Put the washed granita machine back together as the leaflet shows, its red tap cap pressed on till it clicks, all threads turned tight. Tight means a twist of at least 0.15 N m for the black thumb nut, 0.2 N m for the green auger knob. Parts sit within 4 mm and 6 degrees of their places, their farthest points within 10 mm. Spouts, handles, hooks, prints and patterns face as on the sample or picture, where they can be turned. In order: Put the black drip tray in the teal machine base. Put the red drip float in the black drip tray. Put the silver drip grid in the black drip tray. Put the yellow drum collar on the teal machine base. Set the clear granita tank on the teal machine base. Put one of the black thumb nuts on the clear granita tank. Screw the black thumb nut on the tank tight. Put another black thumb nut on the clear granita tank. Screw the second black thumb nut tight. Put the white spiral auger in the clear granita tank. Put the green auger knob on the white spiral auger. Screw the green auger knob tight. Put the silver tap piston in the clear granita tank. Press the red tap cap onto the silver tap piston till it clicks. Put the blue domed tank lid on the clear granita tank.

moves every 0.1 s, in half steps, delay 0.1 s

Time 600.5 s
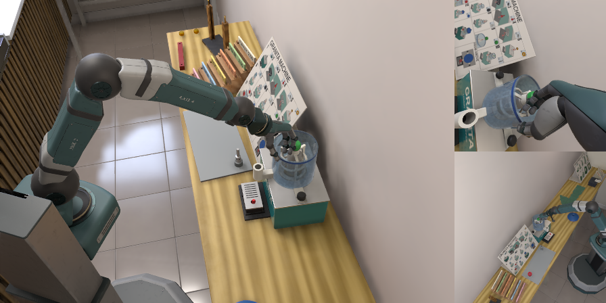C548 R524725447519595476579500562030t515522625i524566626m506567625e422628418

Rm500507501
hold
Rm501508501
Rm501508501
hold
Rm501509502
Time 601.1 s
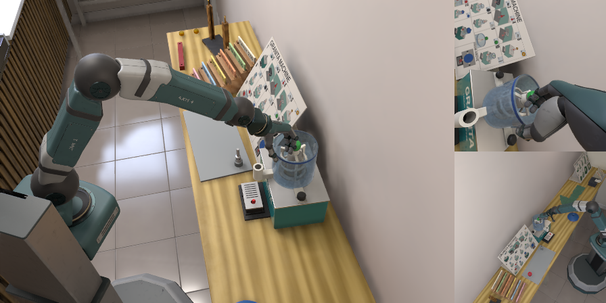C548 R524725446519595476579500561037t515520625i524573626m506571625e422628418

hold
Rm501509502
Rm501509502
R502498504m501509501
R502492504m501510501
R502478506
R502464506t500498500i500502500m501508501
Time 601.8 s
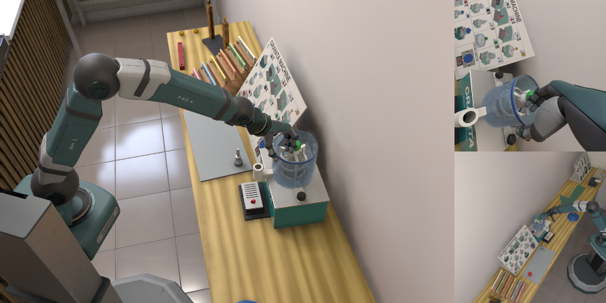C548 R524724446519595476579499561040t515520625i524573626m506575626e421628418

R510450509m500500499
R520446517500498500500m499495499
R539470536500496500500m499494499
R553504547498494501500t500502500i500499500m499495500
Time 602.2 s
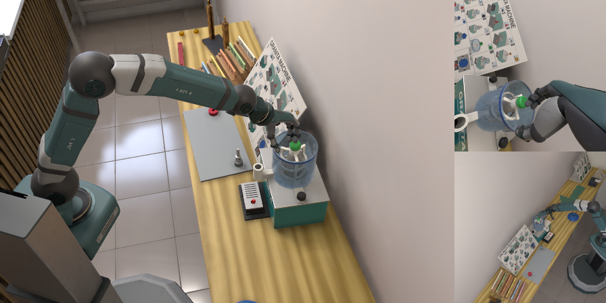C548 R526715449519595476578500562044t515518625i524575626m507580626e419627418

R544538538i500498500m500499500
R521558519500498500500t501509499i500495499m500498499
R504552505t500501500i500499500m500498500
R498532501t500497500i500502500m500499500
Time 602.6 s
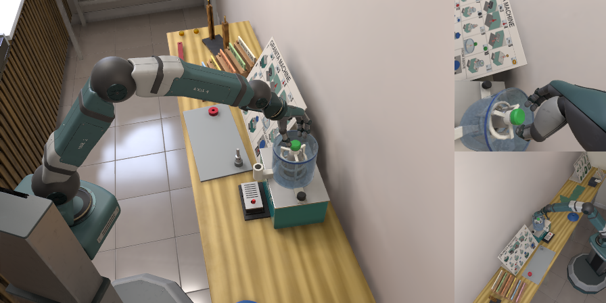C548 R535721456519595476577501564039t515521625i524573626m506576625e428633422

R500514500i500504500
R498506501m500501500
hold
hold
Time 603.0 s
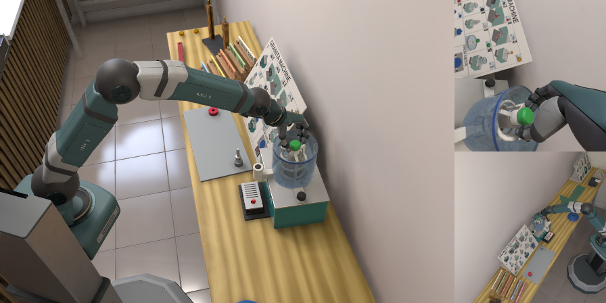C548 R535725456519595477577500564041t515519625i524575625m506575625e429635422

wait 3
R502500499
R503502501t500506500i500496500m500495500
hold
Rt500506500i500496500m500495500
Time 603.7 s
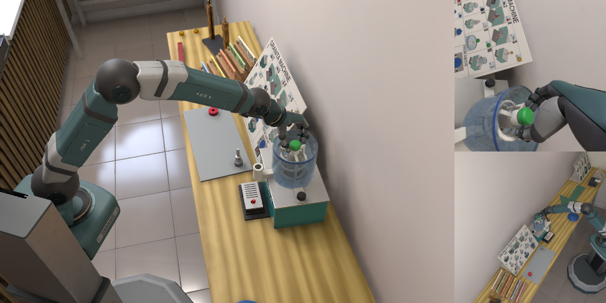C548 R535725456519595477577500564038t515520625i524574625m506573625e430635422

Rt500505500i500496500m500495500
Ri500496500
Rt500501500i500501500m501500500
Rt501511497i499497499m500496498
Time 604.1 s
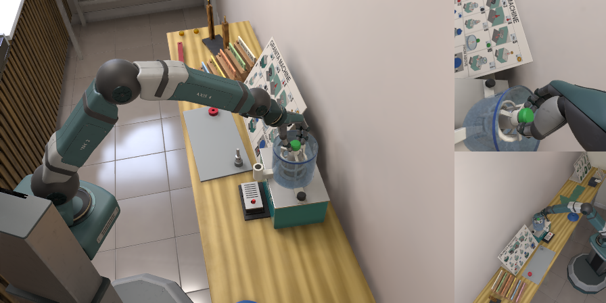C548 R535725456519595477576500564030t515524625i524570625m507569625e429635422

Rt502521493i499492498m500491496
Rt502524492i499490497m499489496
R499498498i499490498m499489496
R497498497t502521493
R492498492t502521494
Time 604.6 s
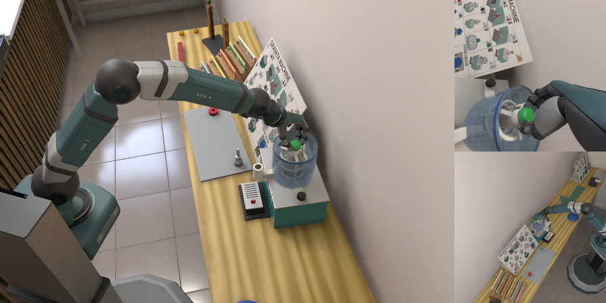C548 R534725456519595477577500564026t515528624i524568625m506568625e429635422

R489498489t502519495i499491498
R486498487500502500500t502517495
R483500486t501513496i499491498m500490497
R482500484t501508498i498491498m500489497
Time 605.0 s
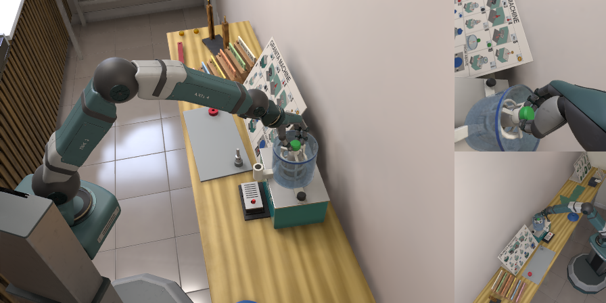C548 R533725455520595477577499564026t515532623i525572626m506573626e428633421

R479500481t501506498i498491498m500489497
R479502481t501508497i498489498m500486496
R481502482499502503500t501509497i498486497m500483495
Rt501514494i497481496m500478493
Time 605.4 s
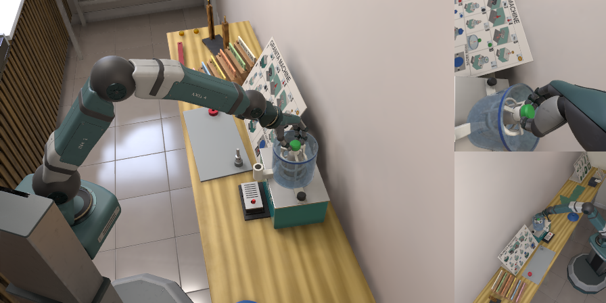C548 R532725454521595477577499564027t516536622i525577626m506578627e427632421

Rt502519492i497477495m499474492
R485502485t502520491i497475494m499473491
R485502485t502521491m500472491
Rt501519491i496475494m501473491
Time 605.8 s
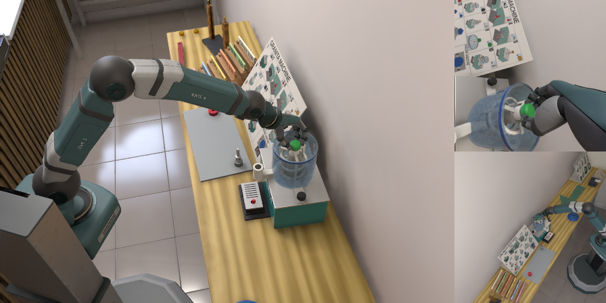C548 R532725454521595477577498564024t517539621i526578626m505578627e426632421

Rt501517492i496476494m501474491
Rt501515493i496477495m500475492
Rt500513494i496478495m500476492
Rt500511495i496479496m500477493
R483502486i496480496
R481502482t500510495
R479502481t500510496m500477493
R475502478t500512495i495478496m500476493
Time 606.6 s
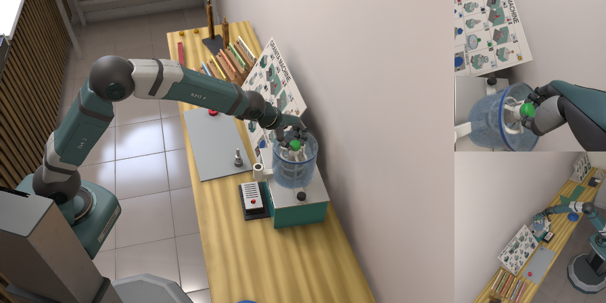C548 R532725453521595477577498563025t518540621i527579626m506580627e426632421

R475502476t501516492i495475494m500473491
R475502476500502504500t501517492i495474494m500472491
R477502477
R478502479t501517492
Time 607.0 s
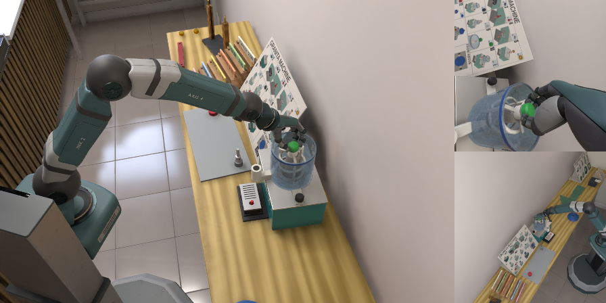C548 R530725452521595477578498563024t518540621i526579626m506580628e425630420

hold
Rt501516493
Rt500515493i496476495m500474491
Rt500515493
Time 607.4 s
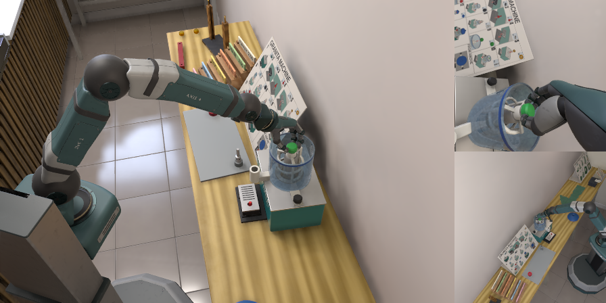C548 R529725451521595477578498563024t518539621i526578626m506578627e424630419

Rt500514493i496477495m500475492
Rt500513494i496478495m500476492
Ri496479496m500477493
hold
R490502487499500503500
R487502486
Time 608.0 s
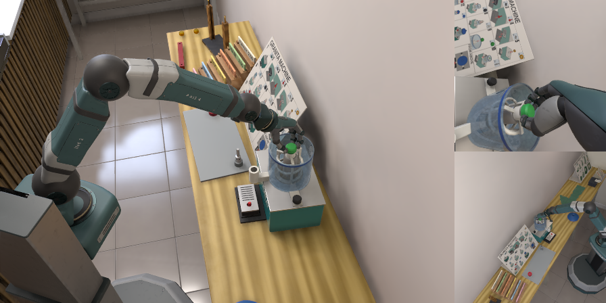C548 R529725451520595477578499563024t517538621i526577626m505577627e424630419

R484502483
R480502478499502503500
R476502473
R475502472
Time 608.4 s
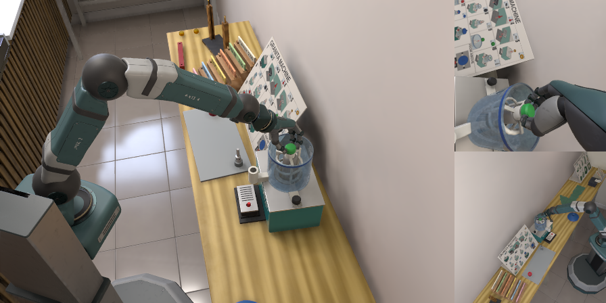C548 R528725450521595477578498562024t517539621i526578626m505578627e423629419

R472502471500502504500t500512495
R471502469500504504500
R471502467t500512495i496477495
R477502471
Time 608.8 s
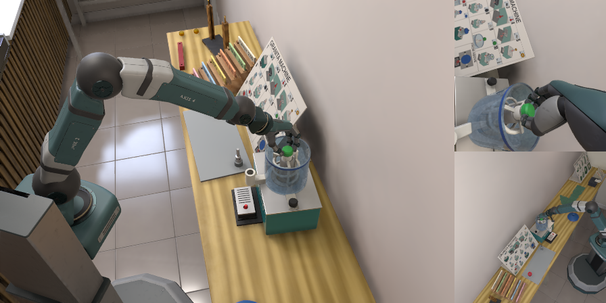C548 R525725447520595477579498561024t518540621i526579626m505579628e421628418

R482502477
R489502485
R496502491499500503500
R504502498
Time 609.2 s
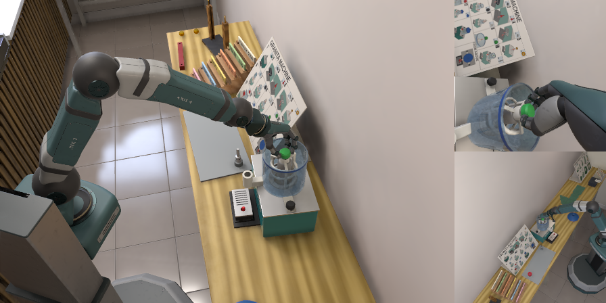C548 R524725446520595476579499561024t518538622i526577626m505577627e421627417

R508502503499498503500
R510502504i497484497m501482494
R510502504t500513495i498490498m501488496
R508500503t500507498i500499499m500498499
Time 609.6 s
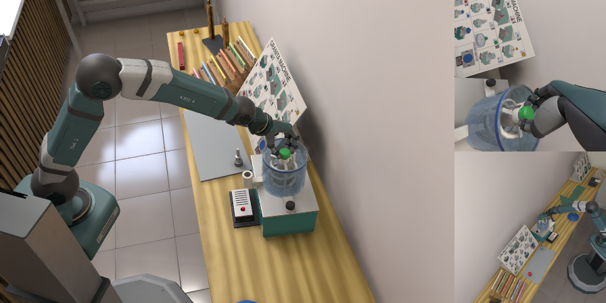C548 R525725447519595476579500562025t517532623i525571625m506571626e422628418

Rt500502499i500504500m499504500
Rt500501499i500506500m499506500
Rt500499499i500507500m500507500
Ri500504500m500503500
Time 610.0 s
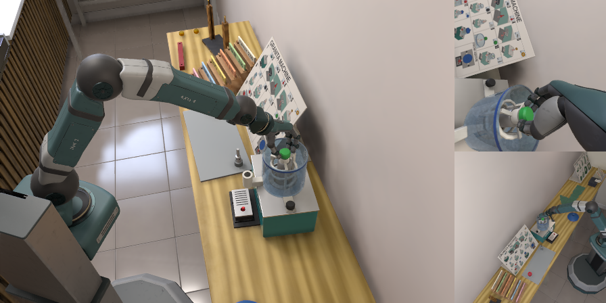C548 R526725447519595476579500562034t518528623i525576625m505576626e423629418

Ri501500500
Rt499503500i500498500
hold
Rt499504500
hold
R502498499t499506499i500499500m500499500
R503490501t499507499
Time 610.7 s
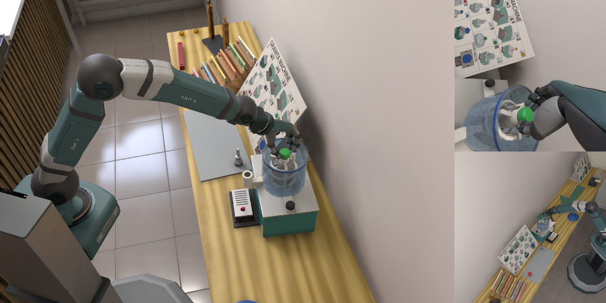C548 R526725447519595476579500562035t518527623i525576625m505577626e423629418

R503476501
R503456501
R503438501t498508498
R498436501t499498500m500499500
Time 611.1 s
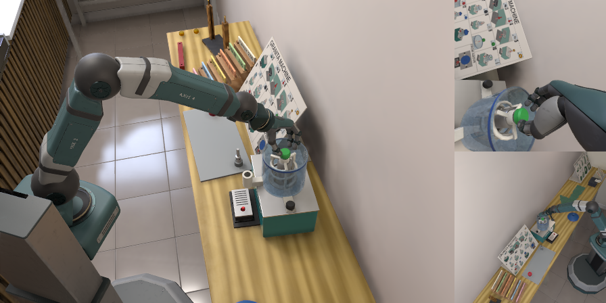C548 R526719447519595476579500562029t517532623i525575625m505576626e420627417

R498436501t499491501i499499500m501498499
R500460500t499489502
R503488501t499491501m501498499
R503528501t500494501
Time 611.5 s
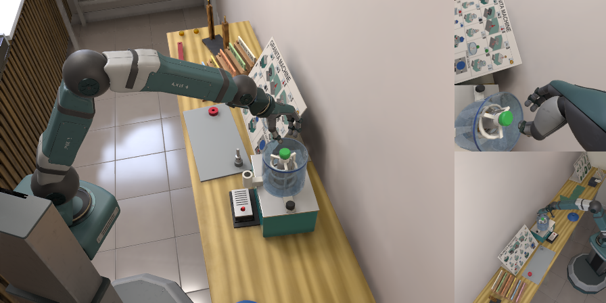C548 R526708448519595476579500562035t515525624i524574625m506575625e417625417

R501554502i500499500
R500566500
R500562500t500499500
R499550498
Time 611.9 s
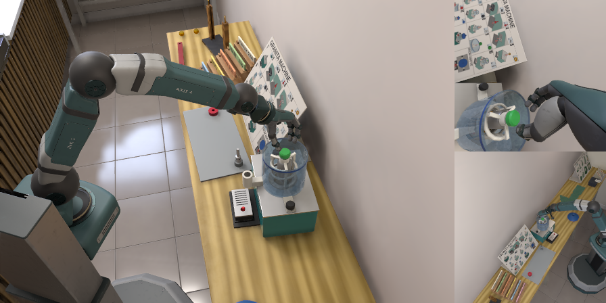C548 R526717448519595476579500562038t515521624i524573625m506574625e420627418

R500534500t500505500i500496500m500495500
R498518501t500505500
R498508501i500495500m500495500
Rt500504500i500496500m500495500
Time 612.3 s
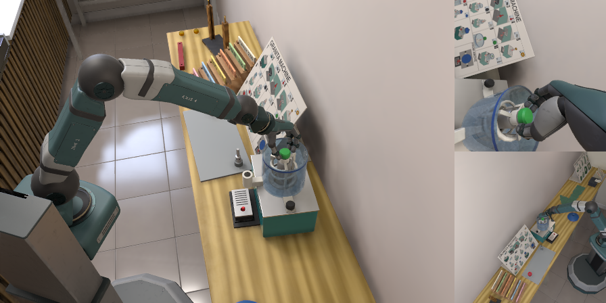C548 R526725448519595476579500562032t515524624i524571625m506571625e423629418

Rt500499500i500496500m500495500
Rt500506499m500497499
R500500500t502521494i498491497m500491496
Rt504534487i497485495m500485493
Rt504537484i497483494m499483492
Rt504537484i498482494m499482492
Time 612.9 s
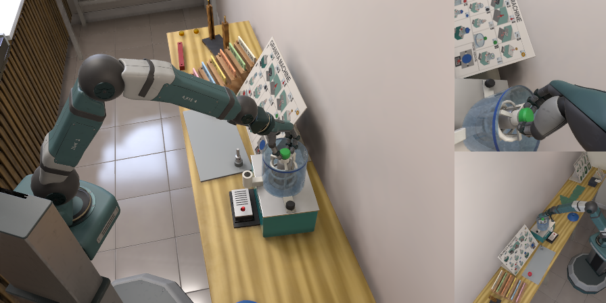C548 R526725448519595476579500562025t515527624i524567625m506567625e423629418

hold
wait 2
R502498499507512506500
R504498498515524511500
R506498498520528511500
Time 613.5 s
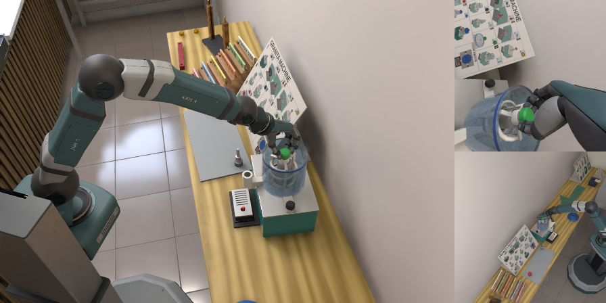C548 R526725448517596477580500560024t515528624i525566625m505567625e423629418

R505498496520530511500
R505498496519530509500
R505498496519528509500
R503498497511518506500t509536484i496483494m500483493
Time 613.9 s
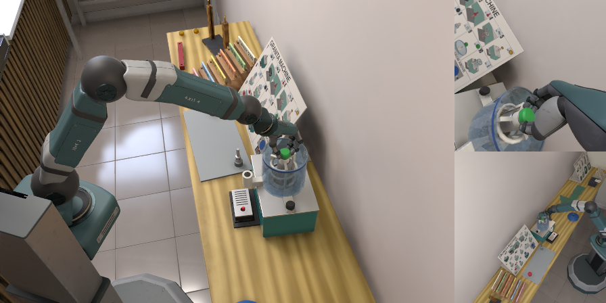C548 R526725448505599490592500540024t511528624i525566625m506567624e424630418

R503498497505508502500
hold
R502498499
hold
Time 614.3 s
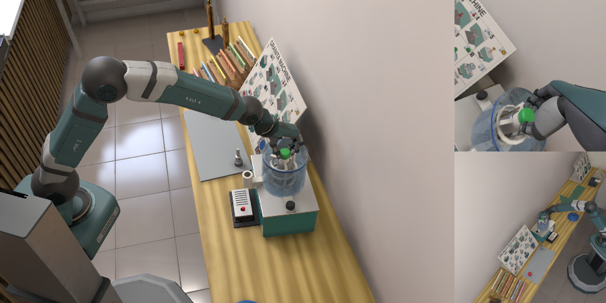C548 R526725448503600494594500534024t511528624i524566625m506567624e424630418

Rt511536484
hold
hold
R502498499505510502500
R501498497512518503500
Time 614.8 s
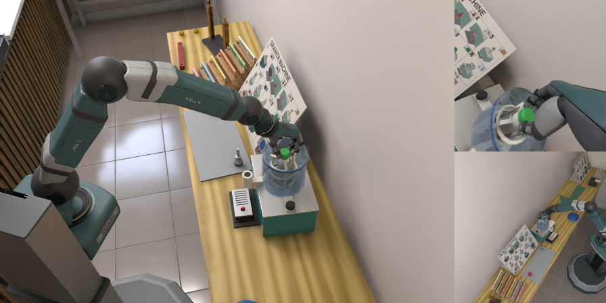C548 R526725448502600494594500534024t513528624i524566625m506566624e424630418

R501498497515522505500
R501498497515522505500
R501498497510514502500t511536484i497482494
R502498499504506500500
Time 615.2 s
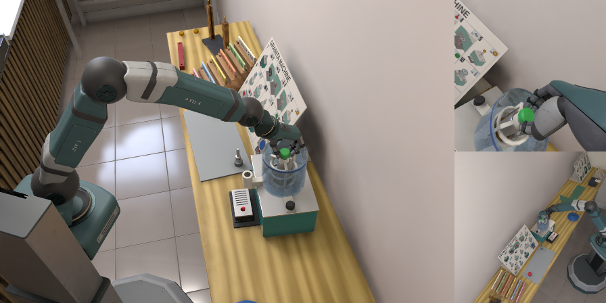C548 R526725447499600503598500521024t512528624i524566625m507566624e424630417

hold
hold
hold
R502498499507510501500t512537483m499484494
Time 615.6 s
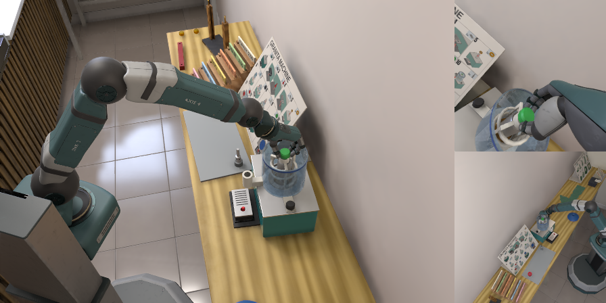C548 R526725447499600504598500519024t513528624i524566625m507566624e424630417

R501500497514518503500
R501500497516524502500
R501498497516522502500
R502498499511514500500t513536484i497481493
